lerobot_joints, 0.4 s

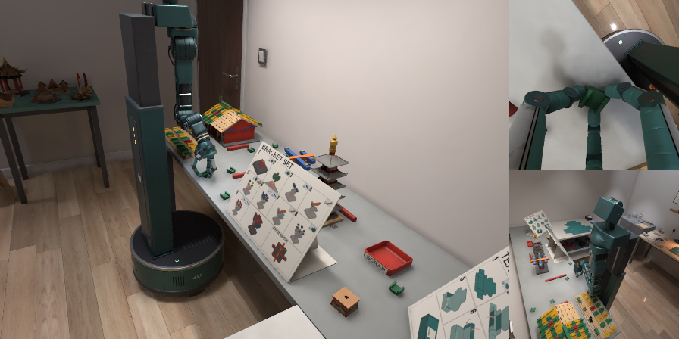R joints 102 -14 126 19 -76 152, 57 -268 17, 0 0 -100, -30 95 0, 31, tips 0 -22 152, 22 13 152, -21 12 152. Torso joints 638. Base. Camera -503 -1500 729, 50 74 -45, 84 -53 5
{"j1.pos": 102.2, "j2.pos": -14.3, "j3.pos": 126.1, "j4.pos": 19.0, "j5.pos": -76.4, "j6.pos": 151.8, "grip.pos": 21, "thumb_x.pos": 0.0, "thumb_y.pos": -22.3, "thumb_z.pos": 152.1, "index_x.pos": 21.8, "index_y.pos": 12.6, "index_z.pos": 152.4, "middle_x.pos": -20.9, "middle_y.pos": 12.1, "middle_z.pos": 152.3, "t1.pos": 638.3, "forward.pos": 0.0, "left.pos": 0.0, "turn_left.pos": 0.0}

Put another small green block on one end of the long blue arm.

{"j1.pos": 100.9, "j2.pos": -12.6, "j3.pos": 130.1, "j4.pos": 18.5, "j5.pos": -81.7, "j6.pos": 153.9, "grip.pos": 11, "thumb_x.pos": 0.0, "thumb_y.pos": -19.0, "thumb_z.pos": 151.1, "index_x.pos": 15.4, "index_y.pos": 8.9, "index_z.pos": 150.2, "middle_x.pos": -14.5, "middle_y.pos": 8.4, "middle_z.pos": 150.0, "t1.pos": 638.3, "forward.pos": 0.0, "left.pos": 0.0, "turn_left.pos": 0.0}
